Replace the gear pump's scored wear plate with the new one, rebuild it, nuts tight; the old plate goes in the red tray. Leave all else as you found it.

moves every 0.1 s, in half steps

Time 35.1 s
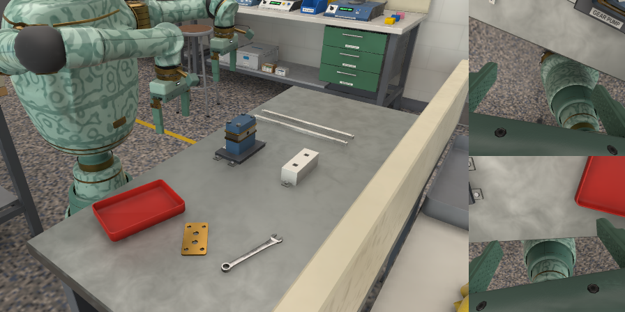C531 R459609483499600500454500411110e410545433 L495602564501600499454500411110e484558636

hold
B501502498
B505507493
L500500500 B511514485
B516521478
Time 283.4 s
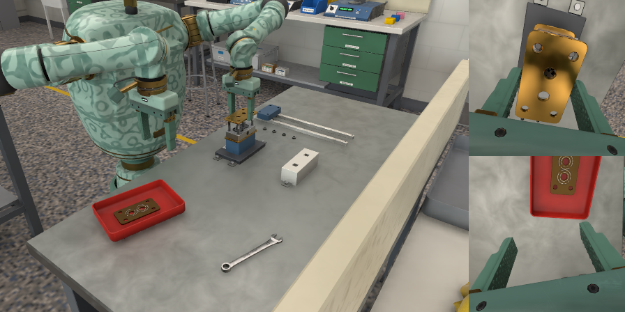C531 R456604447500600500421499561074e386555430 L507622523501600499420501560058e537553588

L498514501
L499510503
L500506500
L500500500
hold
hold
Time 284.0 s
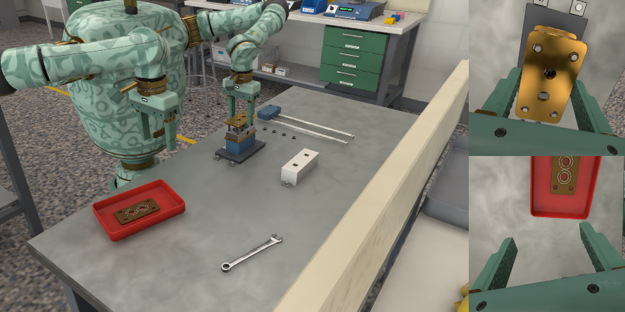C531 R456604447499600500421499561074e386555430 L507625523500600498420501560058e537555588

L498510501
L498522501
L498526501
L498524501
L498520501
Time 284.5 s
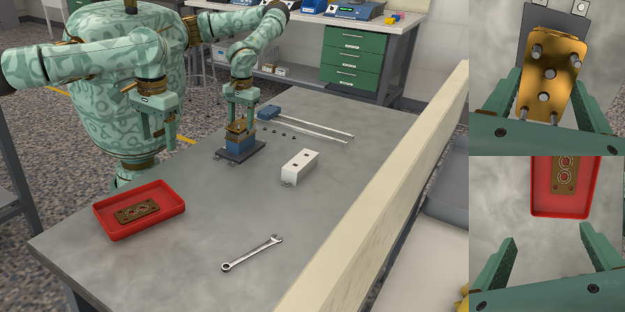C531 R456604447499600500421499561074e386555430 L507630523500600498420501560058e538558587

L500514500
hold
hold
hold
L501502502500500500516
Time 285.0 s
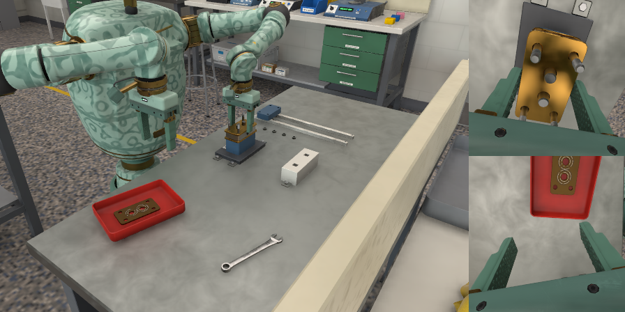C531 R456604447500600500421499561074e386555430 L507632523500600498420501560059e538559587

hold
hold
hold
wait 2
L498482501
L498464501
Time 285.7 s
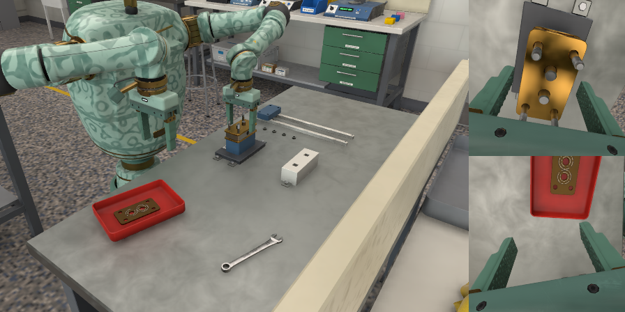C531 R456604447499600500421499561074e386555430 L508630523500600498420501560074e538559587

L498452501
L500446504
L510452524
L521466548
L532482574
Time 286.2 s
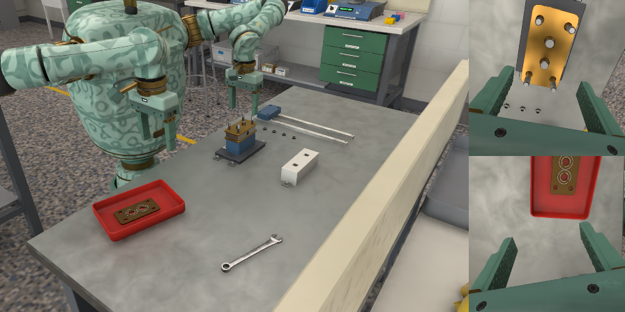C531 R456604447500600500421499561074e386555430 L511619530500600498420502560074e537552595

L540496589
L543502595
L543504595
L543504595
L544504597
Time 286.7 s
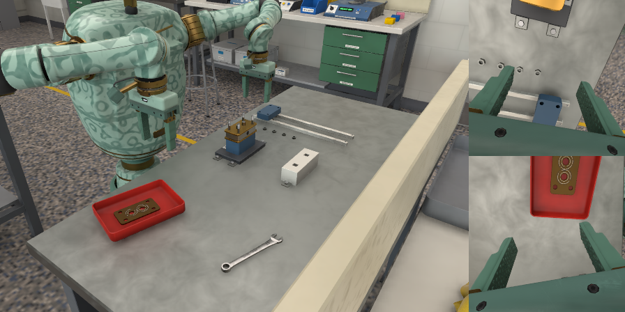C531 R456604447500600500421499561074e386555430 L522619555500600497420502560074e535559625

L542504598
L544506597504500498500
L542516593
L539528586
L531540567
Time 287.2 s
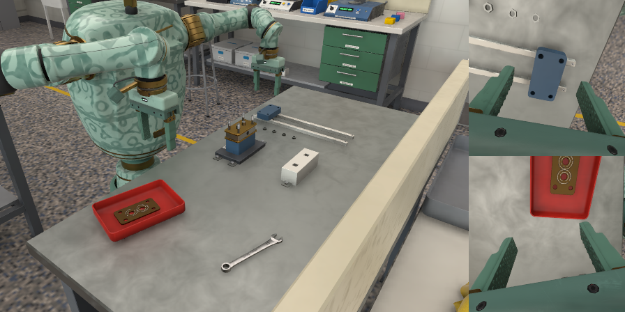C531 R456604447500600500421499561074e386555430 L533624579500600498420502560074e522571650

L523550549
L515556533
L509558522
L506554511
L503544505
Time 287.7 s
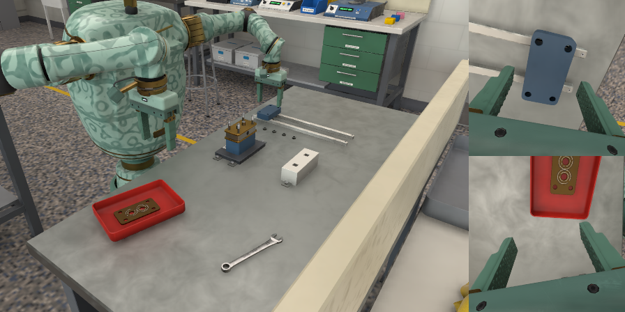C531 R456604447500600500421499561074e386555430 L537639586501600499420501560074e517575656

L501524502
L498508501
hold
hold
L501508502
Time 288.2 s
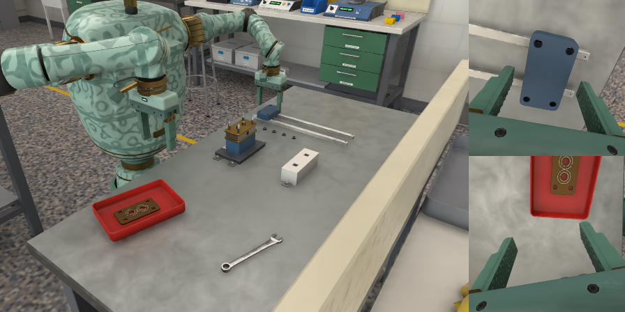C531 R456604447500600500421499561074e386555430 L537641586501600499420501560074e517575655

L501518502
L500522500
L500522500
L498520501
L498518501
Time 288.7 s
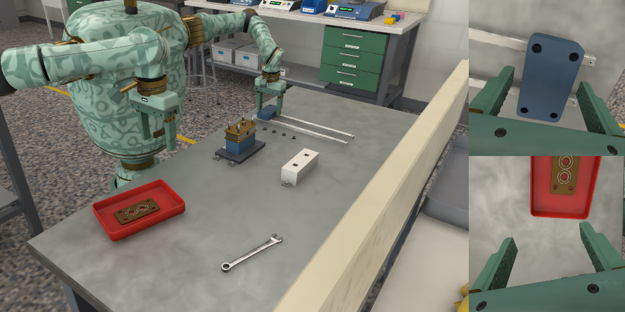C531 R456604447499600500421499561074e386555430 L537647586501600499420501560074e518576655

L500510500
hold
hold
L498500501500500500460
L498500501500500500460
L500498500500500500460
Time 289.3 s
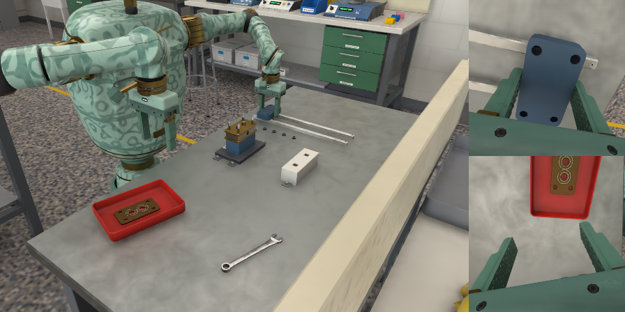C531 R456604447499600500421499561074e386555430 L537648586501600499420501560054e518576654

L500498500500500500490
L500498500500500500490
L500498500500500500490
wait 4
L498476501
L497450499
L495422491
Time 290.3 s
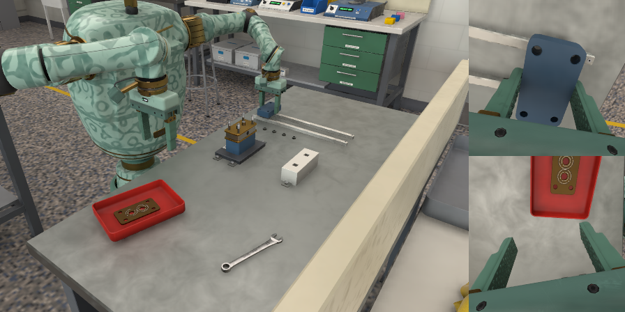C531 R456604447499600500421499561074e386555430 L537644586501600499420501560054e517576655

L492400480
L482398462
L475410443e538464457
L466430427
Re502508499 L459450413
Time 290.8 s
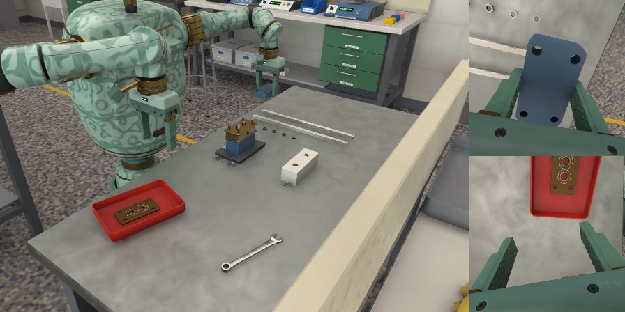C531 R456603447500600500421499561074e386554430 L531621574501600499420501560054e524569647

L455470406
L456482403
R498496501500500500500 L453484403e533424395
L451490404e524428388
L453490403e518452384
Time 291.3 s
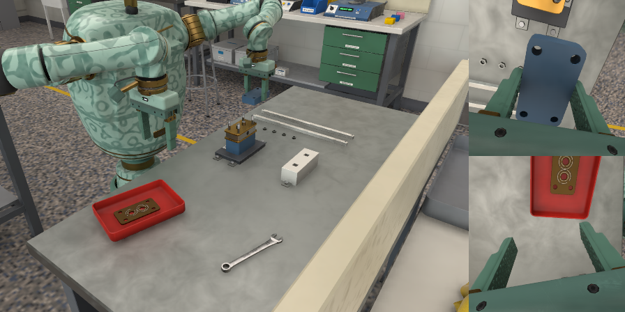C531 R456603447499600500421499561074e387555430 L519617549501600499420501560054e536555619

L453494403e512472385
L456490403e501474386
L455492411e494480395
L466502435e493492422
L479510461e496504454
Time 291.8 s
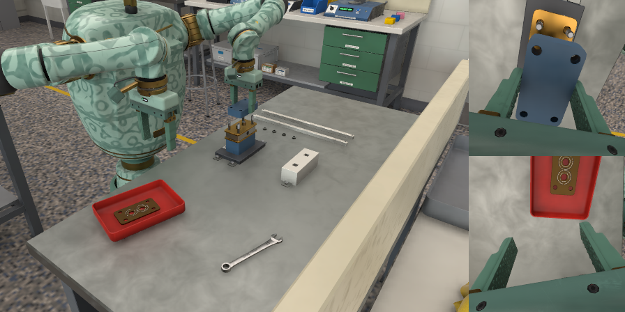C531 R456604447499600500421499561074e387554430 L508618525501600500420501560054e537550591

L491508482e500504482
L497498495498500501500e498500492
Le498496501
hold
hold
